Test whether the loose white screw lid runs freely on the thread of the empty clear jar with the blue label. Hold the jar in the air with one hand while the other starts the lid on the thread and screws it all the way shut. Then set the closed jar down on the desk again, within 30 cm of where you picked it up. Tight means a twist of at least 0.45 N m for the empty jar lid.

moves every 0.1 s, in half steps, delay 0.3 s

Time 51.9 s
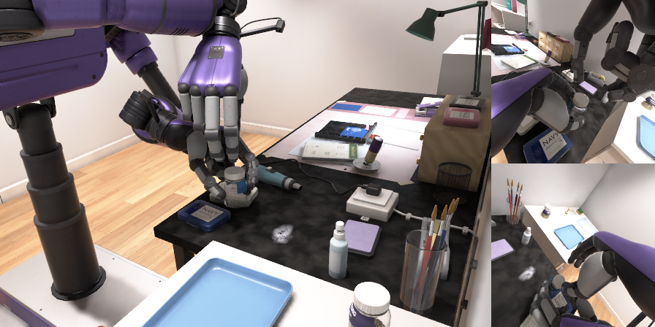C525 R488578459499600498488498401067t526536717i542628719m511629720r483570614l462570602e393494428 L489612466536561430411500454049t528456718i541380719m511382719r483425598l461426589e441626606

R475462409501466502500e431480412 L591498501500480500500
R479478422501474502500e446502427 L591506499499478498500
R485490443503482501500e464510450 L591510499501474497500t500474493
R491494473500492500500e489516479 L586518499501468497500
L584524498499462498500
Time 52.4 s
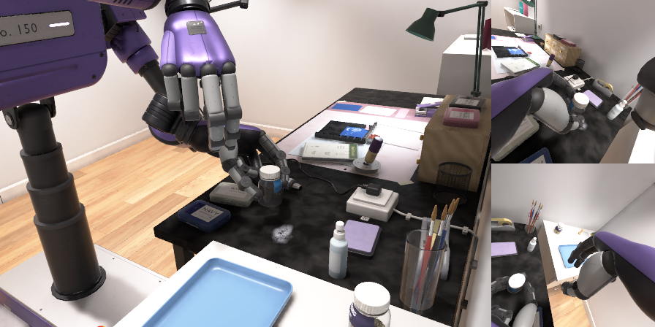C525 R483565438499600498528498404067t526536717i542628719m511629720r483571616l463569604e373475404 L511613465544562435418499443049t528456718i541380719m511382719r483425598l461426589e446621600

L564534497499462498500
L544540497501466497500e486472419
L521542498501476497500e488482446
L509540501e492494475
L502536504
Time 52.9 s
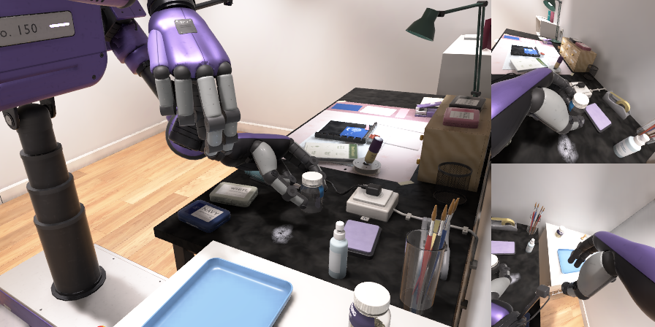C525 R481564430499600499537499407067t526536717i542628719m511629720r483571616l463569604e366475396 L536620465561562451438499422049t527456717i541380719m511381719r483425598l461426589e446616584

L501524502
L496510502
Lt499474494
hold
hold
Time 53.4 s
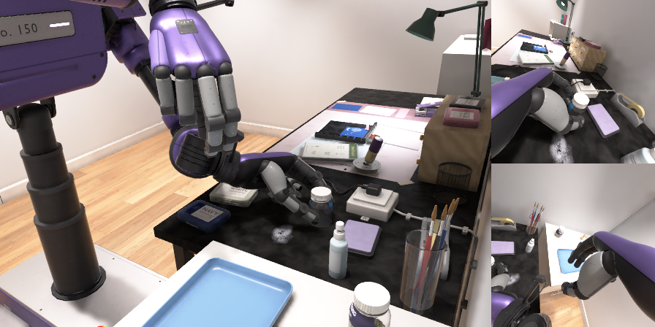C525 R481564430499600498536499407067t526536717i542628719m511629720r483571616l463569604e367475396 L540630465567562458446501416049t527456717i541380719m511381719r483425598l461426589e444616579

R498498501 L498498501500500500500
hold
hold
hold
hold
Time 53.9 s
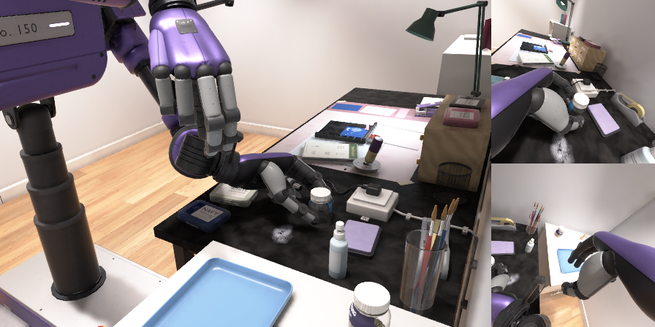C525 R481564430499600498536499407067t526536717i542628719m511629720r483571616l463569604e367475397 L540630465567562458446501416049t527456718i541381719m511381719r483425598l461426589e444616579

hold
hold
hold
hold
Lt500485497i499506499m500507498l499500500
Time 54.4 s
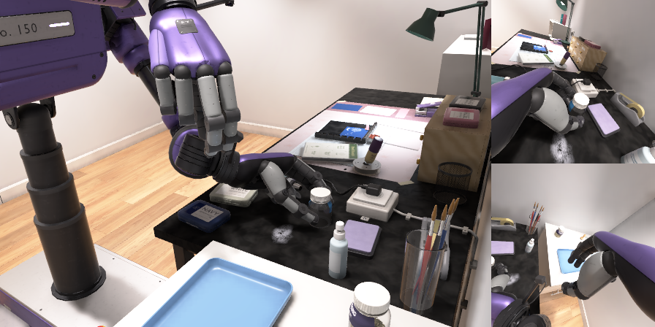C525 R481564430499600498536499407067t526536717i542628719m511629720r483571616l463569604e367475396 L540630465567562458446501416049t527456718i541381719m511381719r483425598l461426589e444616579

Lt500499500i500501500m500501500r501500500
Lt500501500i500499500m500499500
Lt500502500i500497500m500497500
L498498501t500503500i500496500m500496500
Lt500507500i500493500m500492500r500501503l500500502
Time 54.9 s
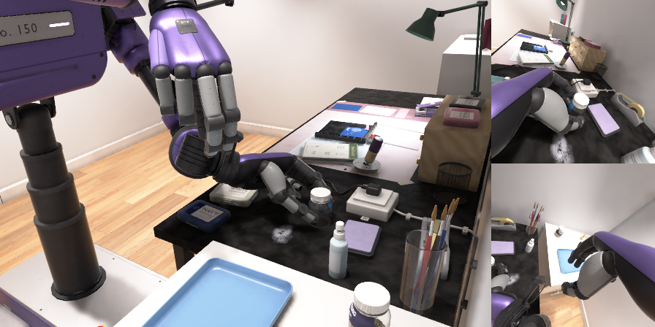C525 R481564430499600498536499407067t526536717i542628719m511629720r483571616l463569604e367475396 L540630465567562458446501416051t527457718i541380719m511381719r483425598l460426589e444616579

Lt500509500i500492500m500491500l502505505
Lt499506500r500503510l501502506
Lr499502507l502503509
hold
L492490506r499501504l501500505
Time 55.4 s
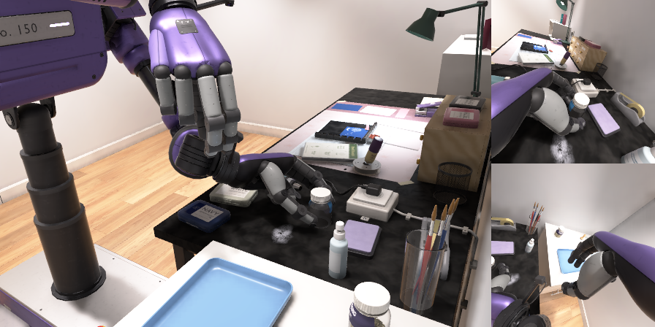C525 R481564430499600498536499407067t526536717i542628719m511629720r483571616l463569604e367475396 L540630465567562458446501416067t527465718i541372719m511372719r484426601l461428591e443616579

L475474517r499500503l501500503
L458450528r500500504l501500503
L447424535r500500504e507498506
L447406535l501501502e514490496
L453394528r500501503e516480482
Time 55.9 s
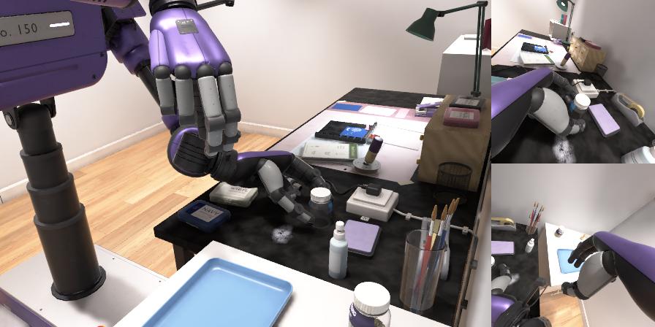C525 R481564429499600498536499407067t526536717i542628719m511629720r483571616l463569604e367475396 L537628467566562458446500416072t526468718i541369719m511369719r483429610l462430601e443617580

L464402522e516476472
L477422512
L489452505
L496480502
L498494501
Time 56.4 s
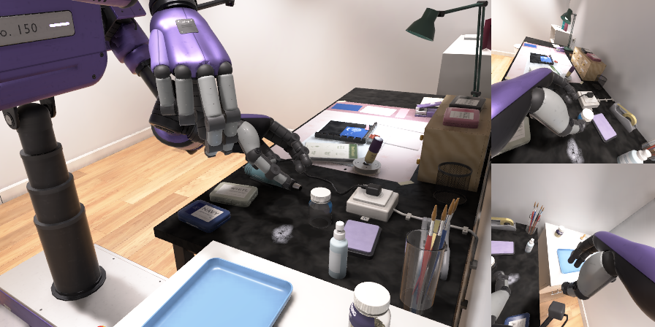C525 R481564430499600498536499407067t526536717i542628719m511629720r483571616l463569604e367475397 L525606475566561457445500416072t526468718i541369719m511369719r483429615l463432604e446615582

hold
hold
hold
hold
hold
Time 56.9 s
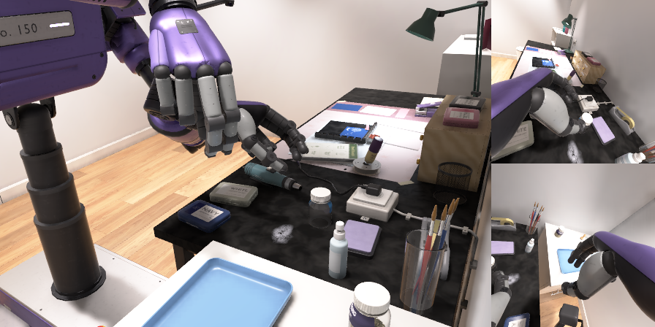C525 R481564430499600498536499407067t526536717i542628719m511629720r483571616l463569604e367475396 L523598476566562458446500416072t526468718i541369719m511369719r483430615l463432604e447614579

hold
hold
hold
hold
hold
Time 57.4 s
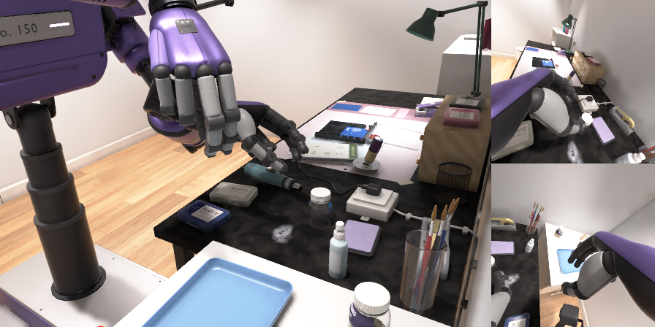C525 R481564430499600498536499407067t526536717i542628719m511629720r483571616l463569604e367475396 L523598476567562458446501416072t526468718i541369719m511369719r483430615l463432604e447614579

hold
hold
hold
hold
hold
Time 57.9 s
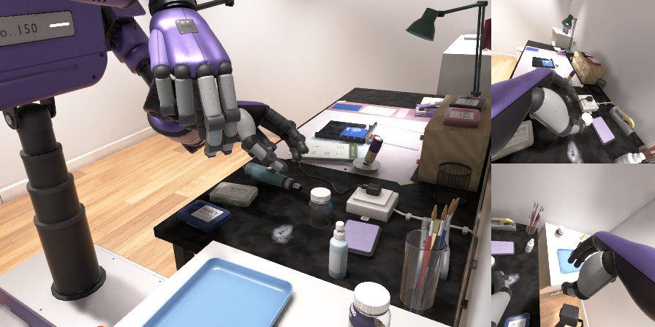C525 R481564430499600498536499407067t526536717i542628719m511629720r483571616l463569604e367475396 L523598476567562458446501416072t526468718i541369719m511369719r483430615l463432604e447614579

hold
hold
hold
hold
hold
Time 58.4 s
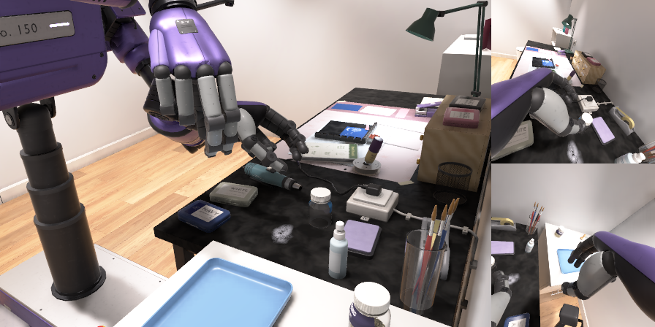C525 R481564430499600498536499407067t526536717i542628719m511629720r483571616l463569604e367475396 L523598476567562458446501416072t526468718i541369719m511369719r483430615l463432604e447614579

done
